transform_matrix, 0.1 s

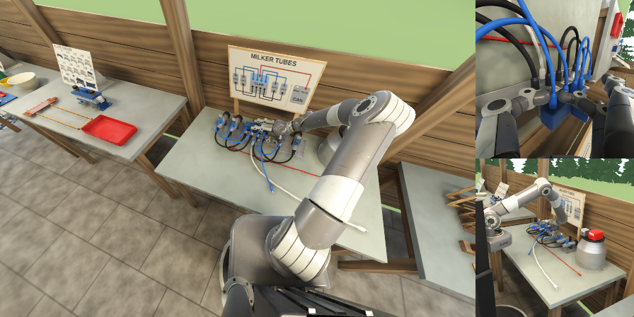R 687 26 126, 25 71 -66, 23 62 75, 12, tips 0 -20 156, 30 94 177, 0 15 160, -30 95 176. Base. Head 2 56. Camera 11 159 863, 56 2 -83, 3 -100 0
matrix: -0.942 0.225 0.248 0.687 0.335 0.616 0.713 0.026 0.008 0.755 -0.656 0.126; gripper: 0.012; thumb: 0.000 -0.020 0.156; index: 0.030 0.094 0.177; middle: 0.000 0.015 0.160; ring: -0.030 0.095 0.176
base: 0.000 0.000 0.000
head: 0.035 0.978

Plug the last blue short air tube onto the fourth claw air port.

matrix: -0.942 0.226 0.248 0.687 0.336 0.616 0.712 0.026 0.008 0.754 -0.656 0.126; gripper: 0.021; thumb: 0.000 -0.024 0.158; index: 0.030 0.116 0.164; middle: 0.000 0.020 0.160; ring: -0.030 0.115 0.164
head: 0.035 0.976
